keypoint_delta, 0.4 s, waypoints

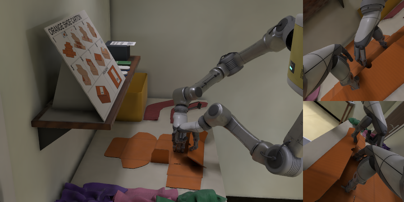R 148 786 1518, -3 100 -2, -14 -2 -99, 97, tips 9 -5 134, 25 109 135, 8 106 135, -11 109 131. L 147 745 1423, -18 98 5, 92 19 -33, 37, tips 13 -14 127, 16 -88 128, 7 -47 80, -10 -44 71. Base. Camera 803, 0 35 94, 100 -1 0

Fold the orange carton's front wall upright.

R502520500507496514506506505t500500499i500500500m499504500r500500500 L500519497474497513503498502t501496500r500500500 B500500500
